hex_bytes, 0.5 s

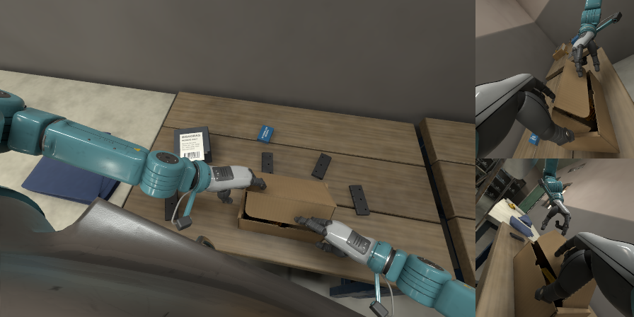R 177 584 159, -45 81 36, -63 -58 51, 51, tips 15 2 124, 15 93 125, 6 44 74. L 20 528 240, 30 95 9, -91 31 -28, 50, tips 15 -2 124, 16 -91 125, 6 -44 75. Base. Head 23 57. Camera 710, 0 84 54, 100 0 0

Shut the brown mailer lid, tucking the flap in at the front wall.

8227378EB80080080079A8008008008037F28098008008008CE8C98FC8008008007A08008008007F27FD800800800800800800800800800
